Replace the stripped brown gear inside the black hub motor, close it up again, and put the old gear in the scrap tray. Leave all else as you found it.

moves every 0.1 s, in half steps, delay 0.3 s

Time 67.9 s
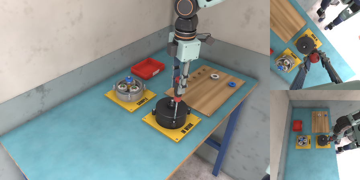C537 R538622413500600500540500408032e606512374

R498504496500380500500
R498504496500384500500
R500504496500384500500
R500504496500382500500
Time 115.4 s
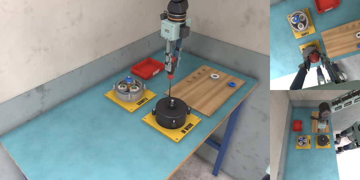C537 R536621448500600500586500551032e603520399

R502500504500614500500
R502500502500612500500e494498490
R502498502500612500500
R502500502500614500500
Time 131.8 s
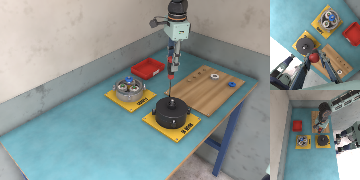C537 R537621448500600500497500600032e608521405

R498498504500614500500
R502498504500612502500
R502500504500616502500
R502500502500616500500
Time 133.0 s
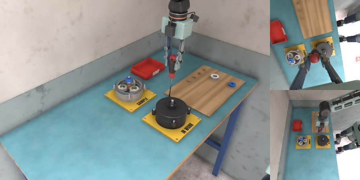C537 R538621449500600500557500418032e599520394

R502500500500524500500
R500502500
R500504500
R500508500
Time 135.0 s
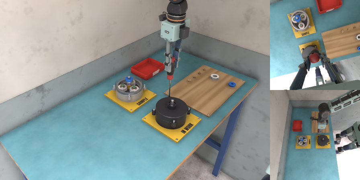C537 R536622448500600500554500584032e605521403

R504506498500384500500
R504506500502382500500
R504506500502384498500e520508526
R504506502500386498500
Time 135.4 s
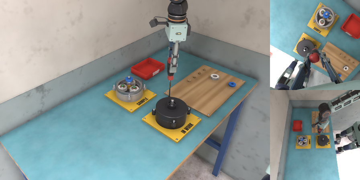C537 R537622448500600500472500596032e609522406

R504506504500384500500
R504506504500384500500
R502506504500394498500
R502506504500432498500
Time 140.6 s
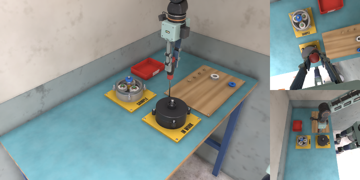C537 R536622448500600500551500586032e606521403

R504504498500384498500
R504504500500382498500
R504506502500382498500
R506506502500380500500
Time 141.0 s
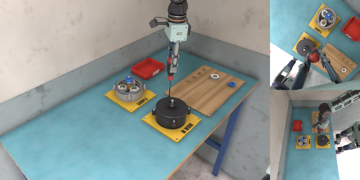C537 R537622447500600500467500594032e609522407

R506506504500380500500
R504506504500382498500
R502506504502384498500e518518534
R502506504502384500500
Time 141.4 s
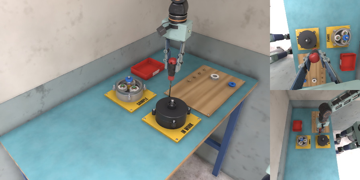C537 R537622447500600500406500534032e613524412

R504506506500388500500
R502506506500428500500
hold
hold
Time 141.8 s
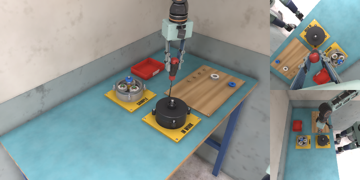C537 R538622448500600500412500453032e617527419

hold
R500502502
R500500502502504498500
R500492502502520500500
R500482502502542500500
R500476500502570500500
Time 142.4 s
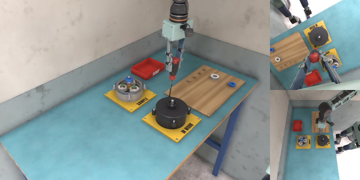C537 R538622448500600500418500443032e618528420

R498476496500592500500
R496480494500600500500
R492484492500606500500
R486492486500606500500
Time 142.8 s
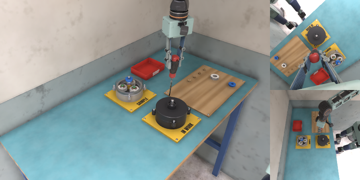C537 R538618448500600500402500480032e616525414

R482496482500604500500
R482500482500606500500
R482500482500604500500
R482498482500606502500
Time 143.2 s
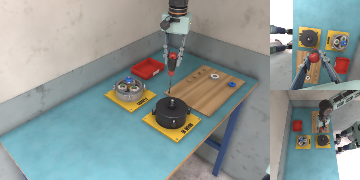C537 R536616446500600500417500555032e611522408

R480498482500606502500
R482500480500606502500
R480500480500608500500
R482498482500606500500e482500486
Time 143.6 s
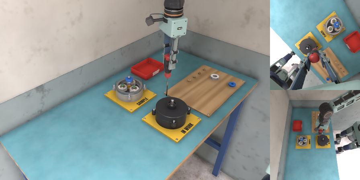C537 R532616442500600500480500598032e607521403

R482498482498608500500
R484500482498608502500
R482500480500606502500
R482500480500604500500
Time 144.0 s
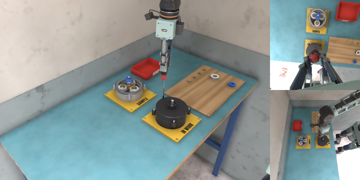C537 R528616438500600500557500582032e602521399

R480500482500606500500
R482500482500608500500
R484500482500608500500
R488506486500606500500
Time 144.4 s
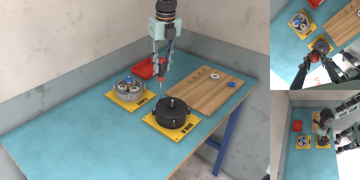C537 R524616434500600500598500518032e598521395

R492512492500604502500
R494516496500602502500
R498516498500594500500
R500514500500572500500
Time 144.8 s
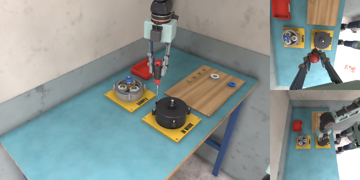C537 R520617431500600500581500442032e595521390

R500510500500544500500
R500502500500520500500
R500500500
hold
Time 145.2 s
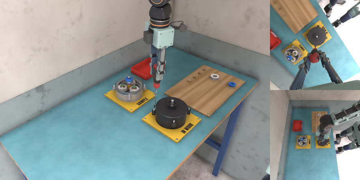C537 R520620431500600500533500406032e592522388

R502500500500500500500
hold
hold
hold
R498500500
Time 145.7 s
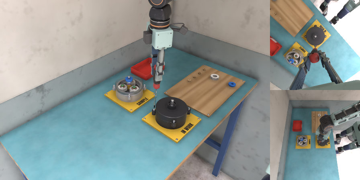C537 R520620430500600500528500404032e592521388

hold
R498504500
R500508500
R500510500
R500512500
R500510498
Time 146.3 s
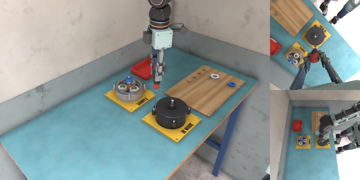C537 R520621430500600500528500404032e592522388

R500506500500492500500
R500504500500452500500
R498504502500410500500e510502524
R498504500500390500500
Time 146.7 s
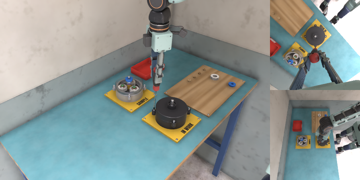C537 R520623430500600500528500404032e591522388

R498504502500386500500
R496502500500384500500
R496502498500386498500
R496502498500386498500
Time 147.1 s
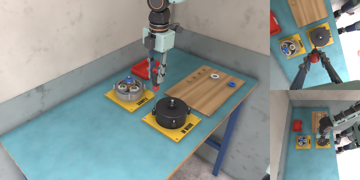C537 R519623430500600500581501441032e594522393

R498504498500384500500
R500504498500386500500
R498504496500384500500
R498504496500382498500e512508528
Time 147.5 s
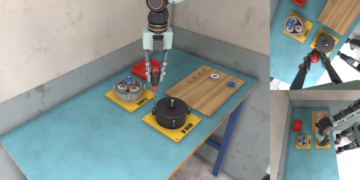C537 R518623430500600500598500522032e595523397

R500504498500386500500
R502504498498386500500
R502504498500386500500
R502504498500384500500
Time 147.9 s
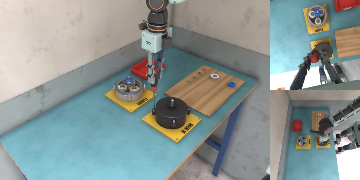C537 R518623429500600501546499589032e597524402

R502504500500384500500
R504504500500386500500
R504504500500386500500e514514534
R502504502500384500500
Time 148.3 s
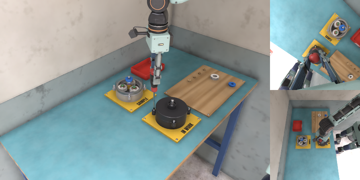C537 R519623429500600500463500593032e600526407

R502504504500386498500
R502504504500384500500
R502504504500394500500
R502504502500434500500
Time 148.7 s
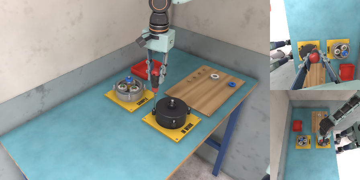C537 R519623429500600500406500533032e602529413

R500504502500476500500
hold
hold
R500498502
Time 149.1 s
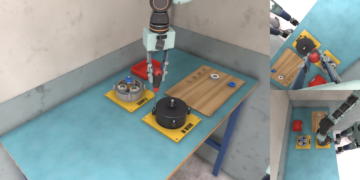C537 R520623429500600500404500473032e604531417

R500490500500508500500
R500490500500548500500
R500494498500590500500
R498498496500610500500e492486474
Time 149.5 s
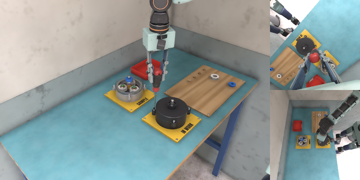C537 R520622429500600500403500474032e604531417

R496498496502612500500
R496500498500612500500
R496498500500612500500
R496498502500614500500
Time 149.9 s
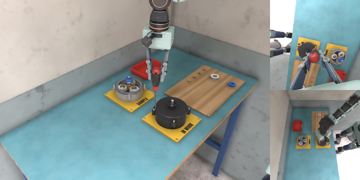C537 R519621429500600500412500548032e602527411

R496498502500614502500
R498500502500616502500
R500500502500616500500
R498498502500612500500
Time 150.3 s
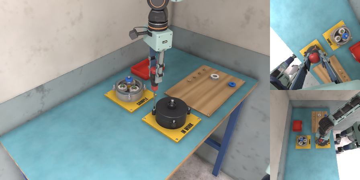C537 R519621429500600500477500597032e599525405

R498498504500614500500
R500500504500614500500e492496486
R502500504500612500500
R502500504500614500500
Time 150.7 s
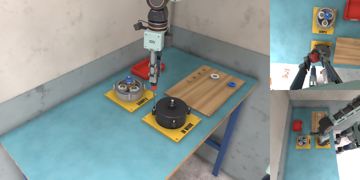C537 R518621430500600500560500580032e597524400

R502498502500614500500
R504498502500612500500
R504500502500614500500
R504500500500614502500
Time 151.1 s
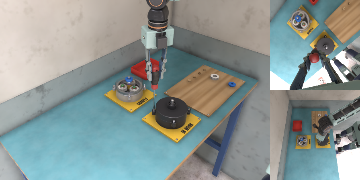C537 R519621430500600500600500508032e595523396

R504500500500614500500
R504498498500614500500
R504500498500608500500
R502500500500566500500
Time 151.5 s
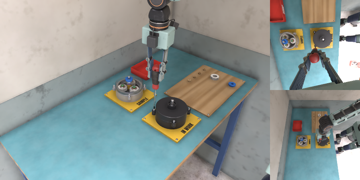C537 R520621431500600500572500431032e593522391

R500500500500524500500
R500502500
R500504500
R500508500
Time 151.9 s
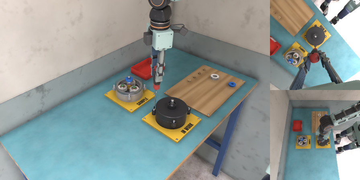C537 R520621431500600500528500404032e592522388

R500512500500492500500
R500508500500452500500
R498502500500410500500e508504524
R496504502500390498500
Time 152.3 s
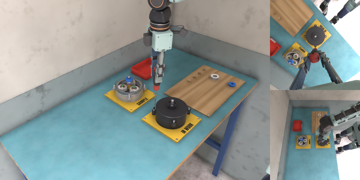C537 R520623430500600500530500405032e592522389

R496504502500386498500
R498504500500386500500
R498504498500384500500
R498504498500384500500
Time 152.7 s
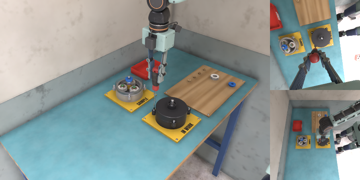C537 R519623431500600500586500450032e593523393

R496504498500382498500
R498504498500384498500
R500504498500386500500e512506528
R500504498498384500500
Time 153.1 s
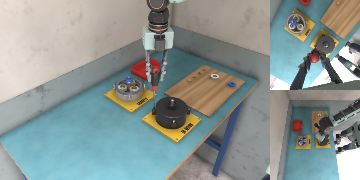C537 R519623430500600500594500533032e595523397

R500504498498384498500
R500504496500382498500
R504504496500386500500
R504504498500384500500
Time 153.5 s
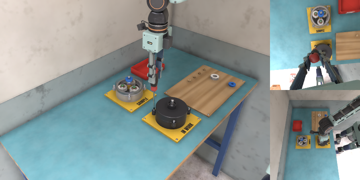C537 R518623429500600500537500593032e597525402

R504504500500384498500
R504504500500384498500e512514536
R504504502500386498500
R504504504498386498500
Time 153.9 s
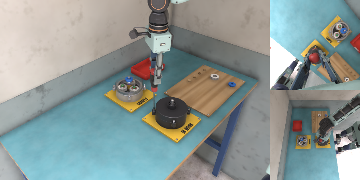C537 R519623429500600500454500589032e600526407

R504506504500384498500
R504506504500384500500
R504506504500390500500
R502506504500432500500
